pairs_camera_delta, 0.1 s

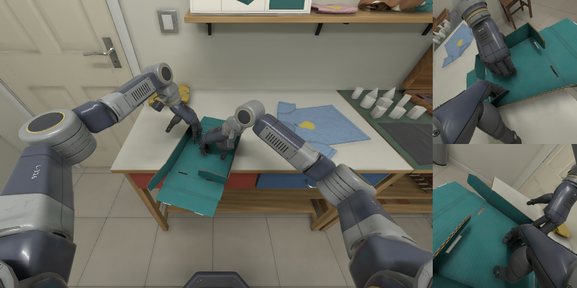R -9 41 650, 3 70 71, -93 -24 28, 52, tips 15 13 124, 21 81 125, 4 80 125, -12 81 122, -27 83 109. L -135 -41 681, -30 65 69, -95 -24 -20, 96, tips 15 12 123, 21 -103 125, 4 -106 126, -13 -107 122, -28 -103 103. Base. Head 0 46. Camera 1313, 0 -70 -72

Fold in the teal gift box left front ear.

R: position x=+3 y=+8 z=+7 rotation rx=-0.8 ry=+1.3 rz=-1.4 grip=-1 thumb thumb_x=+1 thumb_y=+0 thumb_z=+0 index index_x=+1 index_y=-2 index_z=+0 middle middle_x=-1 middle_y=+1 middle_z=+1 ring ring_x=+0 ring_y=+0 ring_z=+0 little little_x=+0 little_y=+0 little_z=-1 | L: position x=+0 y=+0 z=+1 rotation rx=-0.1 ry=+0.0 rz=+0.0 thumb thumb_x=+0 thumb_y=+0 thumb_z=+0 index index_x=+1 index_y=-3 index_z=-1 middle middle_x=+0 middle_y=+0 middle_z=+0 ring ring_x=+0 ring_y=+0 ring_z=+0 little little_x=+0 little_y=+0 little_z=+0 | head pan=+0.0 tilt=-0.1
